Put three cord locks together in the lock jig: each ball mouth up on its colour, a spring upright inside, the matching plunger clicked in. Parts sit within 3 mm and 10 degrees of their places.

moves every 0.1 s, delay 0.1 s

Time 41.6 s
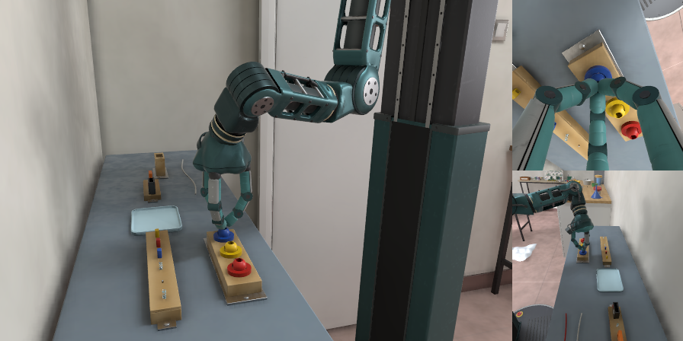C516 R490570421500600500571500430002t500492653i508505652m492505653e551515454

R500502500
hold
hold
hold
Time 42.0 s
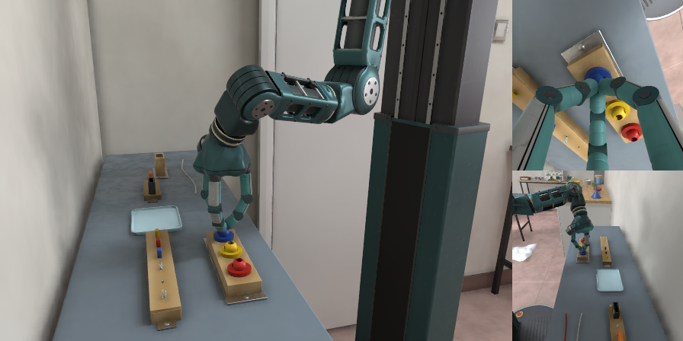C516 R490571421500600500571500430002t500492653i508505652m492505653e551515454

hold
hold
Rt500502499i498499499m503498498
Rt500501500i499500500m501500500
Rt500499500i501500500m499500500
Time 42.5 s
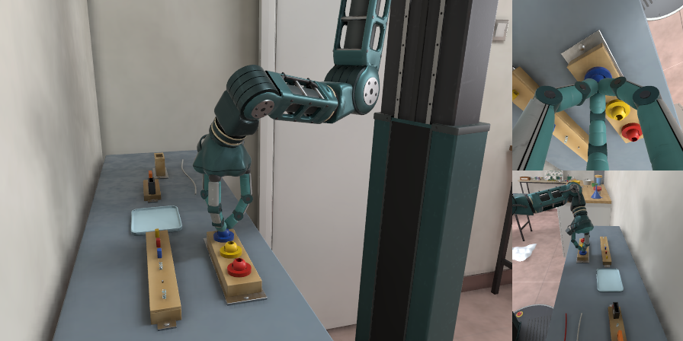C516 R490571421500600500571500430003t500491653i508505653m491505653e551515454

Rt500498500i501501500m499501500
Rt500498500i502501500m498501500
Rt500497500i502501500m498501500
Rt500493500i505503500m495503500
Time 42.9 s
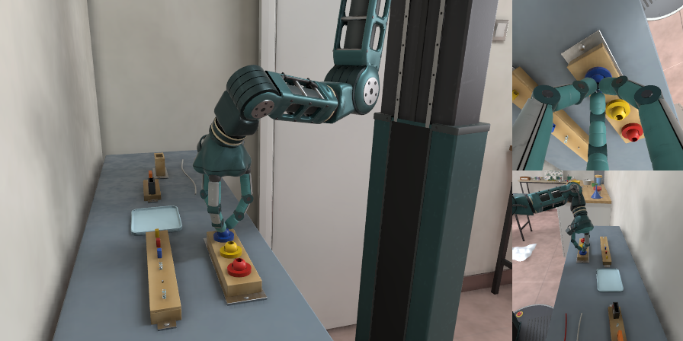C516 R490571421500600500571500430007t500489653i510506653m490506653e551515454

hold
hold
hold
R500498500
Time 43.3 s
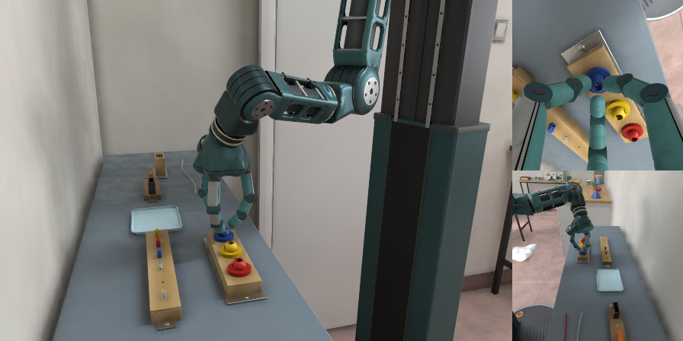C516 R490571421500600500571500430018t500483653i514508653m485509653e551515454

R500494500
R497489497
R492483491
R485483482
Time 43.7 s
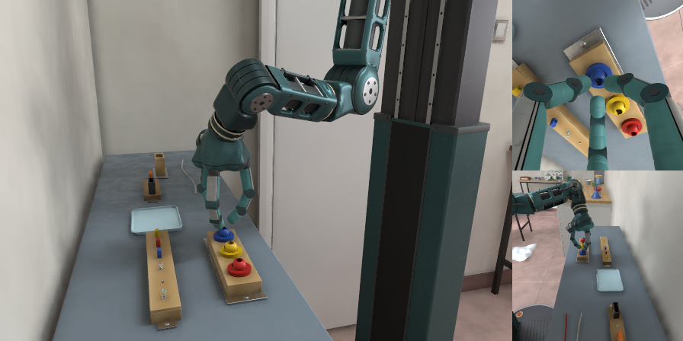C516 R489566419500600500571500430018t500483653i515508653m485509653e549515452

R476488471
R469495463500500499500
R467501460
R469505462
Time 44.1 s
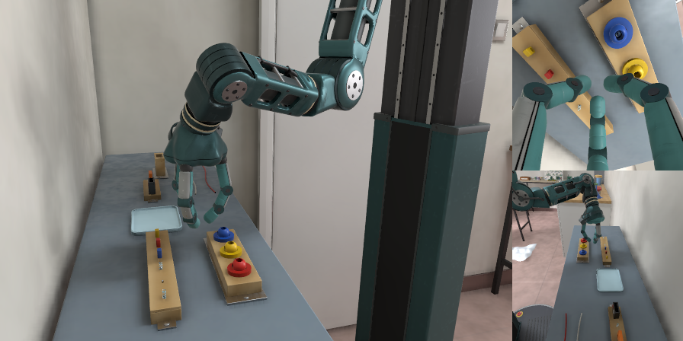C516 R479563408501600500571500430018t500483653i515508653m485509653e540512443

R473507468
R480509476
R488511485
R494510492
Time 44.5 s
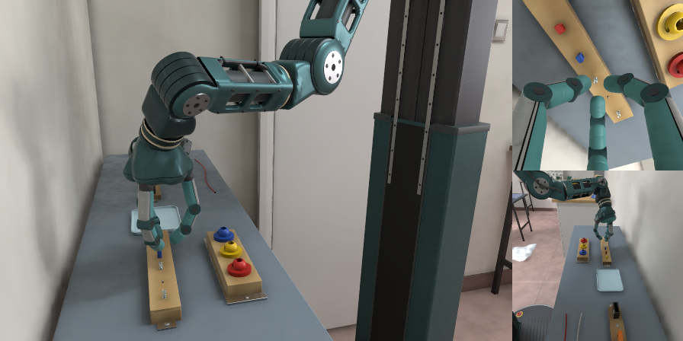C516 R468567395501600500571500430018t500483653i515508653m485509653e526503429

hold
hold
hold
R501504500
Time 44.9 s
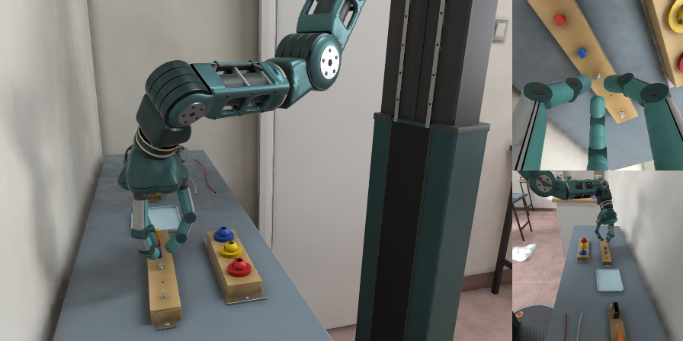C516 R467569394500600500571500430018t500483653i515508653m485509653e526502428

R501509500
R500512500
R500511500
R500509500
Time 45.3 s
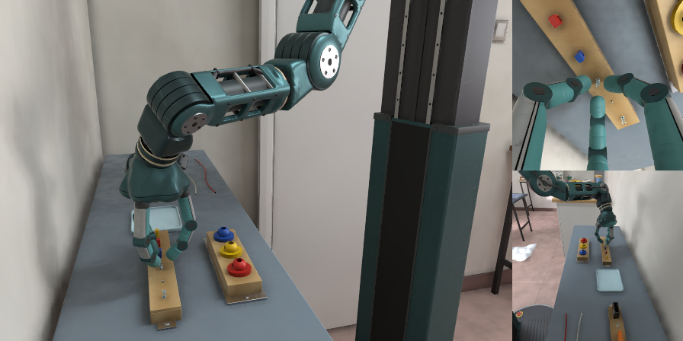C516 R468572394500600500571500430018t500483653i515508653m485509653e525502428

R500508500
R500505500
hold
hold
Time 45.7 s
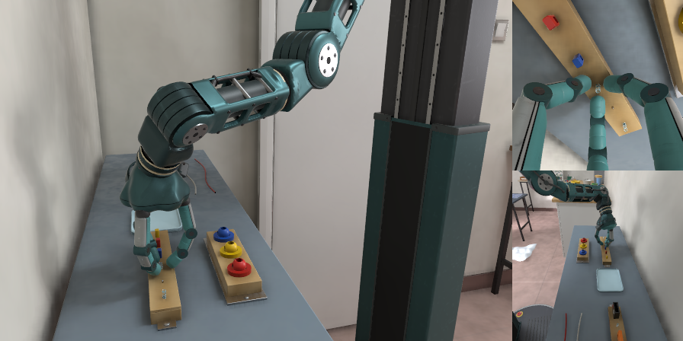C516 R468575394500600500571500430018t500483653i515508653m485509653e525501427

Rt500504500i497498500m503498500
Rt500506500i495497500m505497500
Rt500506500
Rt500506500i495497500m505497500
Rt500506500i495497500m505497500
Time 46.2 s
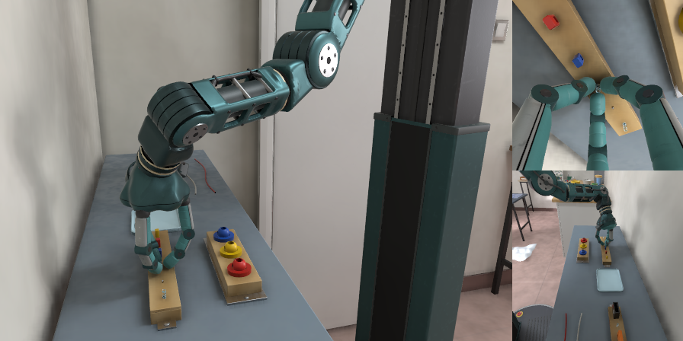C516 R468575394500600500571500430006t500490653i510506653m490506653e525501427

Rt500506499i495497499m505497499
Rt500503498i497498498m504498498
Rt500505496i493496495m507496495
R500500500t500505497
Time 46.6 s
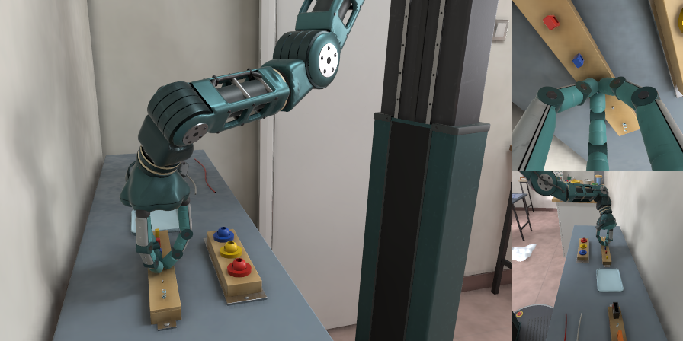C516 R468575394500600500571500430002t500492653i508505653m491505653e525501427

R500496500
R501490500i495497497
R504482502
R509476504
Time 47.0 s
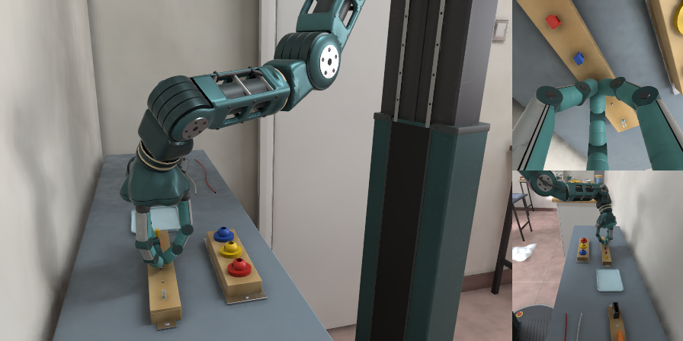C516 R468571394500600500571500430001t500492653i508504652m491505653e526502428

R519477509
R529481514500500500500
R536488518
R538494518
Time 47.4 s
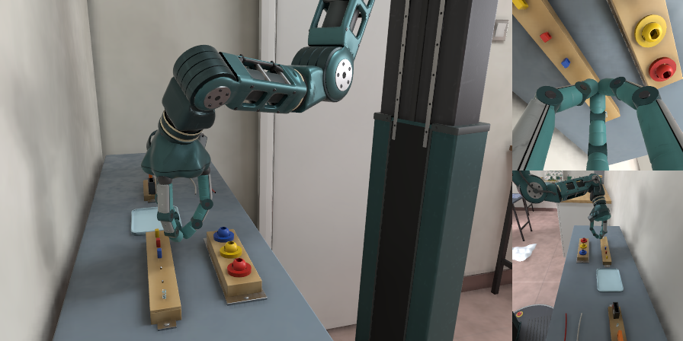C516 R479563399500600500571500430001t500492653i508504652m491505653e536509436

R536499517
R532502515
R524505511
R516507507
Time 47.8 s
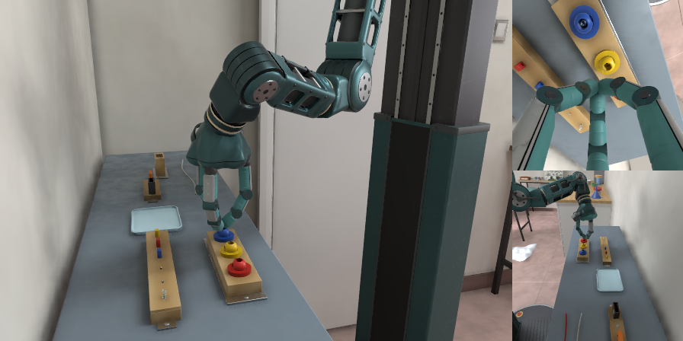C516 R492563405500600500571500430001t500492653i508504652m491505653e544513443

R507505503
R502502501
hold
hold
R499505501
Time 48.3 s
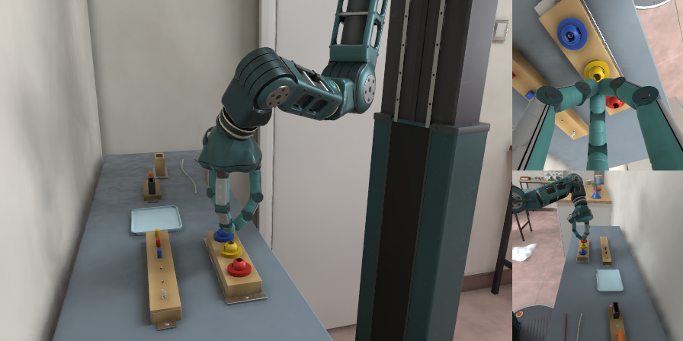C516 R494565406500600500571500430001t500492653i508504652m491505653e547514446

R499510501
R500512501
R500511500
R500509500
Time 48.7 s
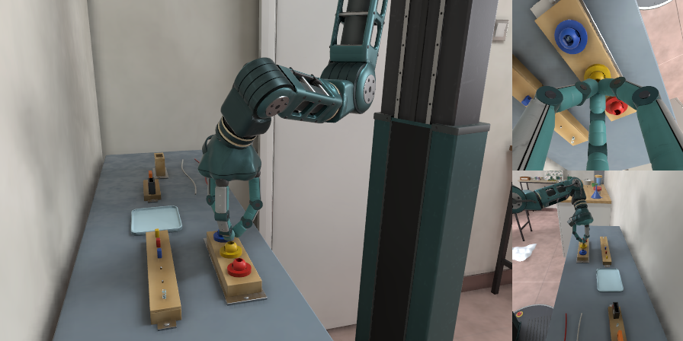C516 R494569407500600500571500430001t500492653i508504652m491505653e547514447

R500506500
hold
hold
hold
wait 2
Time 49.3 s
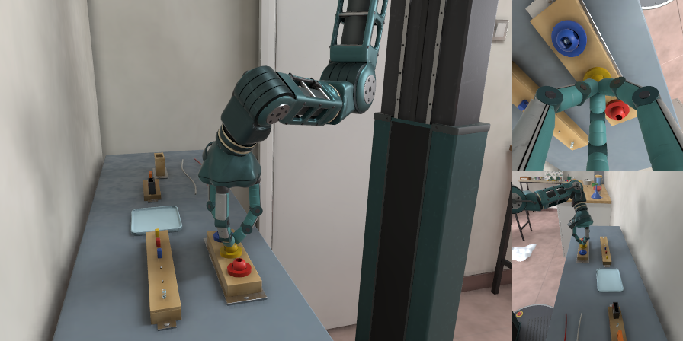C516 R494570407500600500571500430001t500492653i508504652m491505653e547514447

Rt500502499i497499499m503498499
Rt500501500i499500500m501500500
Rt500499500i501500500m499500500
Rt500498500i501501500m499501500
Rt500498499i502501499m498501499
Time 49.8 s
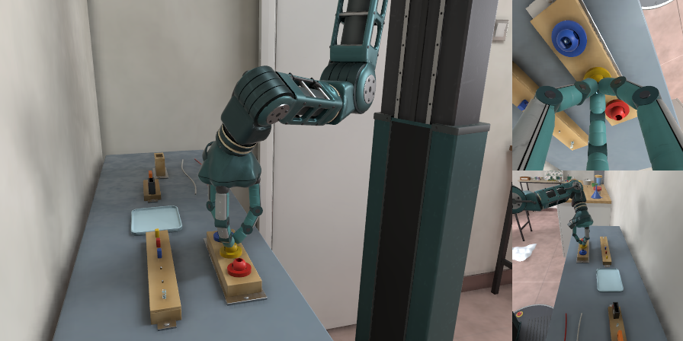C516 R494570407500600500571500430005t500490653i509505653m490506653e547514447

Rt500497499i503501499m498501499
Rt500493500i505503500m495503500
Rm496502500
hold
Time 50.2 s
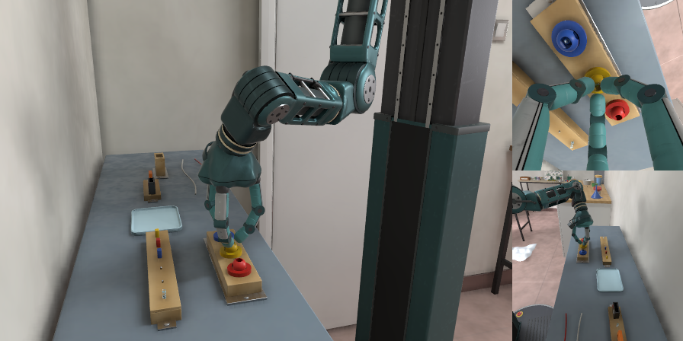C516 R494570407500600500571500430015t500484653i513508652m486508653e547514447

hold
R500498500
R500494500
R497488496
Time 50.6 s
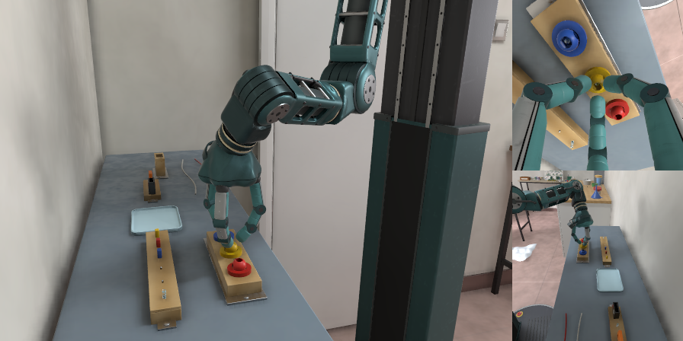C516 R494569407500600500571500430017t500483653i514508653m485508652e547514447

R493483489
R487484481
R482489473
R479494468
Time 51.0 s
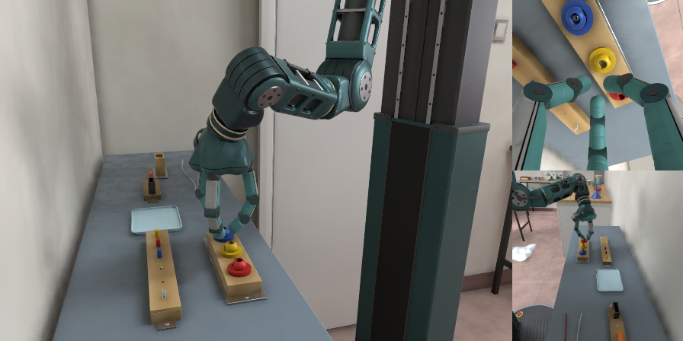C516 R489563399500600500571500430017t500483653i514508653m485508652e542511439

R479498467
R479501468
R479503468
R480505469
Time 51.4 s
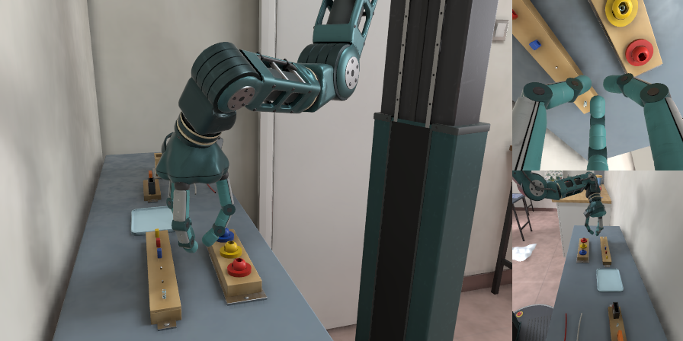C516 R480564386500600500571500430017t500483653i514508653m485508652e532504426

R480507470
R484510475
R489511483
R495509492
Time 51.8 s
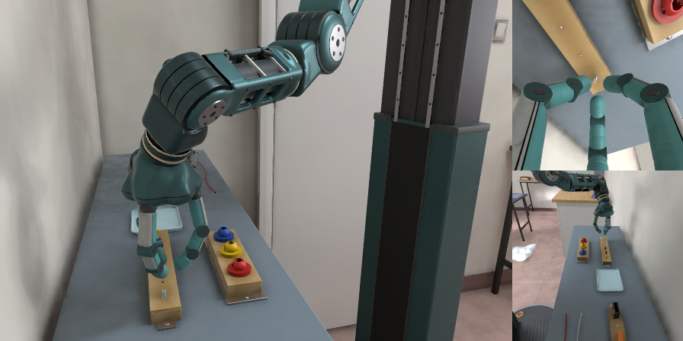C516 R474567375500600500571500430017t500483653i514508653m485508652e524492414

R498504498
hold
hold
hold
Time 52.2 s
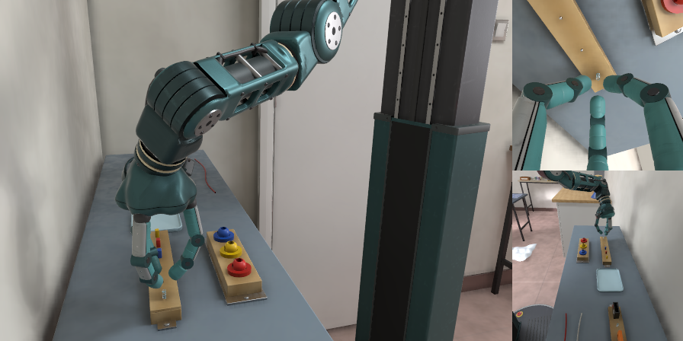C516 R473568374500600500571500430017t500483653i514508653m485508652e523491413

hold
R500505500
R500510501
R500511500
R500511500
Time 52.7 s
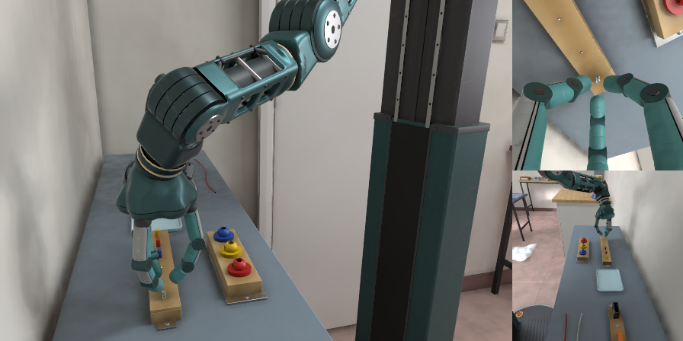C516 R473571375500600500571500430017t500483653i514508653m485508652e522489412

R500510500
R500508500
R499504500
hold
